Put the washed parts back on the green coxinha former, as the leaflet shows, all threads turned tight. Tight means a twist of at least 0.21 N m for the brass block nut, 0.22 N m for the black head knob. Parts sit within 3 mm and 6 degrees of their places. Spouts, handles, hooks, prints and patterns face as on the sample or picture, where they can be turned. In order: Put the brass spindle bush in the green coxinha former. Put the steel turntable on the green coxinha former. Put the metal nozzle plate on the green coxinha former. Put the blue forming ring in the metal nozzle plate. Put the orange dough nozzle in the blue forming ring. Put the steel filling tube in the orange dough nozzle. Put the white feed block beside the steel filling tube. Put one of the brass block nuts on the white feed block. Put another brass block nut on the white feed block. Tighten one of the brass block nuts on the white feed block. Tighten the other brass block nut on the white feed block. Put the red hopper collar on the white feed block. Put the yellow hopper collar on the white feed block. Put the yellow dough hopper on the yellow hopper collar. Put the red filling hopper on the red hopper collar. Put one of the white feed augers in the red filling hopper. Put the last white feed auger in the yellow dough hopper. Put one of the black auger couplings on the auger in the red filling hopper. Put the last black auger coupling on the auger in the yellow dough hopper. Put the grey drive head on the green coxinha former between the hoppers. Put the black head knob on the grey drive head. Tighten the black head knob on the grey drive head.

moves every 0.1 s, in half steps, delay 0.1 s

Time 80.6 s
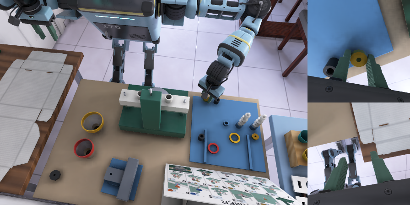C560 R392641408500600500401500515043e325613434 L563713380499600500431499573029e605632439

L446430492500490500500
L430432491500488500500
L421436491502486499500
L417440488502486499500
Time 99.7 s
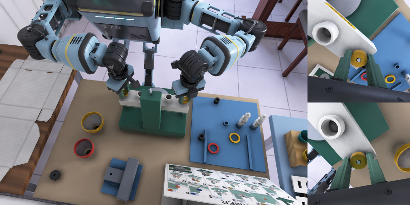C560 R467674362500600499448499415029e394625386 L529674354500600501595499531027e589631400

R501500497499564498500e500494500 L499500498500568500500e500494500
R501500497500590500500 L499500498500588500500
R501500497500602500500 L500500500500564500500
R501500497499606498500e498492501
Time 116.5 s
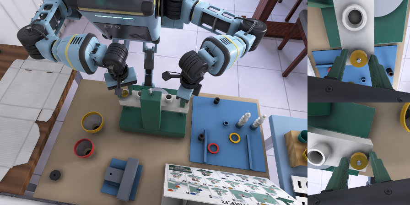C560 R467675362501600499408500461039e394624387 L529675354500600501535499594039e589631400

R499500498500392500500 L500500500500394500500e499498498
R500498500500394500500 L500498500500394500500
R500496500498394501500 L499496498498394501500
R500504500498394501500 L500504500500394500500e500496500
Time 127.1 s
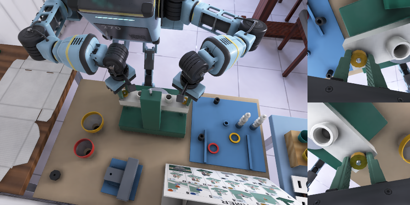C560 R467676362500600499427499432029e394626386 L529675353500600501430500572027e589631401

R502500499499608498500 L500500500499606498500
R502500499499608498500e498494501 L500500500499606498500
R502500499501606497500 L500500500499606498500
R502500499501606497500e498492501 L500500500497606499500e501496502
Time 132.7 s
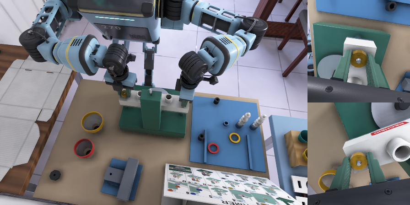C560 R467676362501600499597499474029e394628386 L529675354500600500477500403027e589630401

R502500499500516500500 L500500500500518500500
R502500499500556500500 L500500500500560500500
R502500499500590500500 L500500500500596500500
R502500499500604500500e496492502 L500500500500610500500
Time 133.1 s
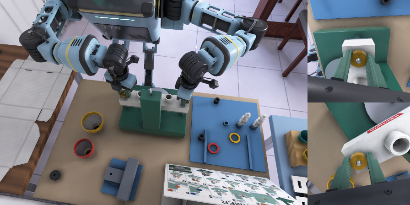C560 R467676362500600499586499449029e394628386 L529675354500600500450500413027e589630401

R502500499500608500500 L500500500499614498500
R502500499500608500500 L500500500499614498500e500494500
R502500499500606500500 L500500500499612498500
R502500499500606500500 L500500500500612500500
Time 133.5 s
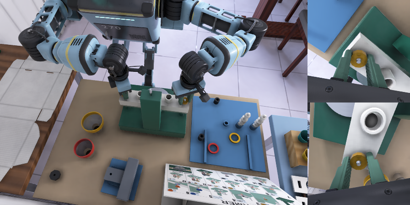C560 R467676362500600499526499403029e394627386 L529675354500600500402500478027e589630401

R502500499500608500500 L500500500499614498500
R502500499500608500500e498496501 L500500500499614498500
R502500499500608500500 L500500500499612498500e500496500
R502500499500608500500 L500500500499612498500
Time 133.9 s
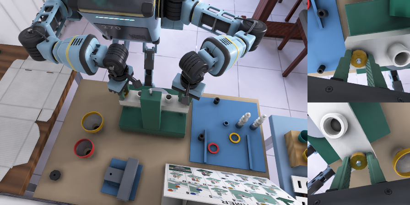C560 R467676362500600499450499413029e394626386 L529676354500600500418500558027e589631401

R502500499499596498500 L500500500499612498500
R502500499499574498500 L500500500499614498500
R502500499500556500500 L500500500499604498500
R502500499500550500500 L500500500499578498500
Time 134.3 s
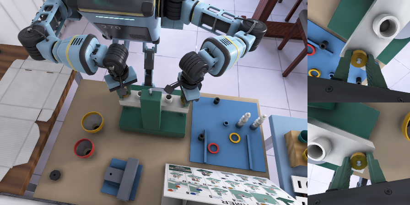C560 R467676362500600499409500460029e394625386 L529676354500600501487499599027e589631401

R500500500500542500500e500492500 L500500500499556498500e500492500
R501500502499522498500 L500500500500548500500
L500500500500542500500
R501500502500500500500 L500500500500524500500
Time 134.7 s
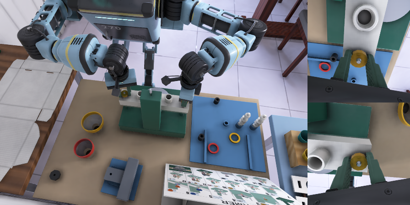C560 R467676362500600498402500482028e394625386 L529676354500600501528499596027e589631400

hold
hold
R501500502500518500500
R501500502500538500500
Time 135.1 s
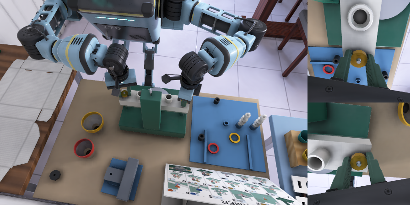C560 R467676362500600498401500484028e394624386 L529676354500600501533499594027e589631400

R503500501502546499500
R502500499502544499500
R502500499500528500500
R502500499500512500500
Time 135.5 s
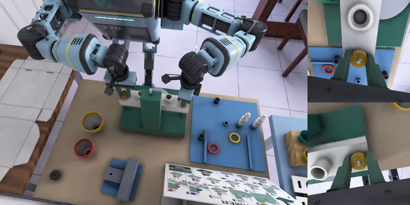C560 R467676362500600499401500514027e394625386 L529676354500600501534499594027e589631400

hold
hold
R502500499500502500540 L500500500500502500536
R502500499500502500540
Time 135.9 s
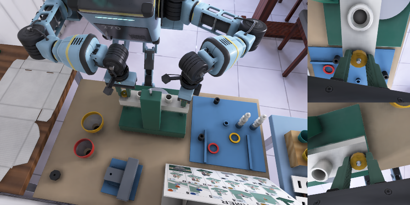C560 R467676362500600499401500516027e394625386 L529676354500600501534499594027e589631400

R500500500500502500540
R500500500500500500529
hold
R500500500
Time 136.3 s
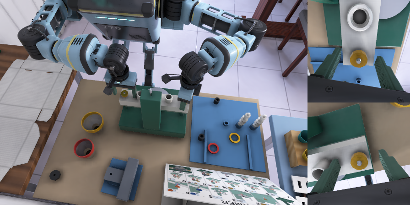C560 R467676362500600499401500517073e394625386 L529676354500600501534499594063e589631400

R500488500 L500486500
R498466501 L500464500
R487444501 L512454488500496500500
R467434505e468462508 L532462465498490501500e499496498
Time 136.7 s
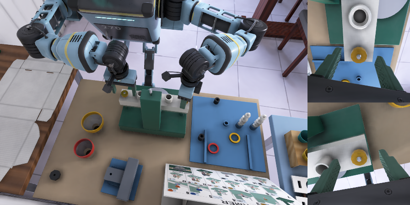C560 R467671362500600499401500517073e394623387 L529671353500600501534499594063e589630400

R444434508e448460511 L551486443500484500500e501496497
R429436509 L560514434500482500500
R422436508500498500500 L558540435500480500500
R418438510e431470523 L552564442499480498500
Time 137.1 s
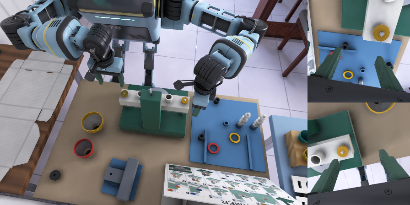C560 R454657363500600499401500517073e385615389 L540670342499600501523499597063e588629400

R421438511e432450534 L548576447499480498500
R422436512e436452537 L543582451498480501500
R423434514e442462536 L544582453498480501500
R424436516502500499500e442456545 L543582451499482498500
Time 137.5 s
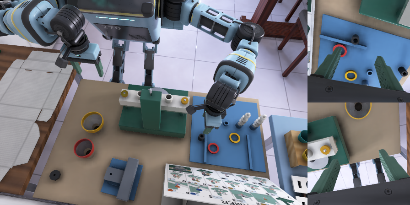C560 R437643366500600498401501516073e370607395 L550686331499600501508499600063e587634398

R423436514e445456548 L543580451499482498500
R423436514500498500500e450470543 L541574452498482501500
R423440514e454480539 L538566458498484501500
R425444515 L528560469499486498500
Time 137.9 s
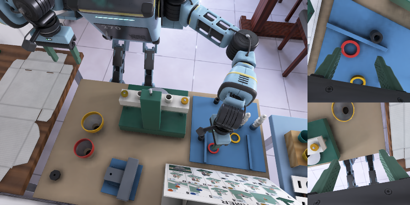C560 R420630369501600499401501515073e358599404 L560702320499600501495499600063e583639394

R431452513 L516544482499490498500
R441468510 L507522492
R460482508500500500500
R482492504
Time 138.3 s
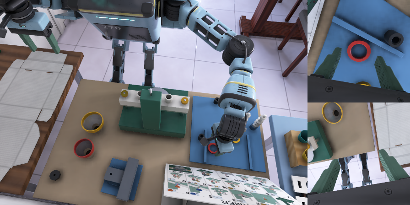C560 R407621371501600499401501515073e350597411 L563709317500600501489499599063e580643391

hold
hold
R500502500
L498508501
